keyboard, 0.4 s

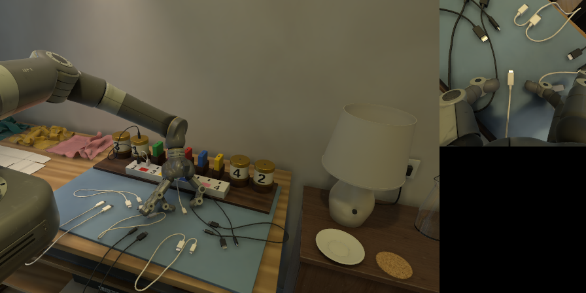R -105 605 728, 15 85 -51, -92 -7 -39, 46, tips 0 -37 158, 30 125 157, 0 33 160, -30 126 156. Base. Camera 627, 2 45 89, 100 -4 0

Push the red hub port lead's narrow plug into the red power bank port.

> a3 r24 w7 x2 thumb 0 1 -1
